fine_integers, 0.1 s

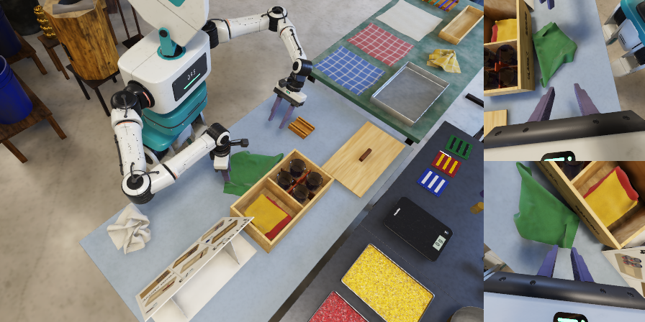R 402 -146 114, 10 7 -99, 46 -89 -1, 33. L 448 173 143, -9 -42 -90, -98 21 0, 50. Base. Camera 757 -686 1211, -26 48 -84, 85 53 4
40245,-14643,11364,-30071,-7405,-1733,3305,44801,17336,14337,17429,-21554,3967,4999,0,0,0

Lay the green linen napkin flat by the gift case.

40121,-15229,10867,-30746,-5336,-1414,3305,44555,17946,14299,17045,-21066,4473,4999,0,5,2
